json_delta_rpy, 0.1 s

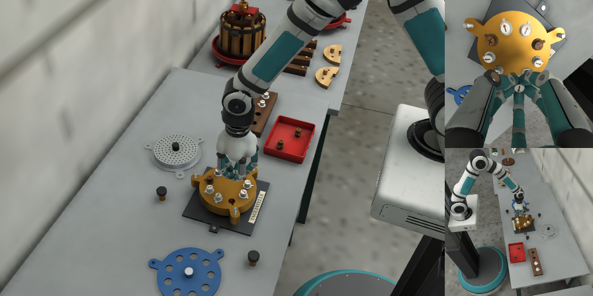R 503 107 143, 0 -1 -100, -97 26 0, 11, tips 0 -14 146, 14 -5 146, 8 11 145, -8 10 146, -13 -4 146. Base. Camera 230 870 1010, 27 -67 -69, -92 -39 2

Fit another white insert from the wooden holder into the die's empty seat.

{"arm": {"position": {"x": -0.8, "y": 6.3, "z": -11.0}, "rotation": {"roll": 0.0, "pitch": 0.0, "yaw": 0.7}, "grip": 0.00}}
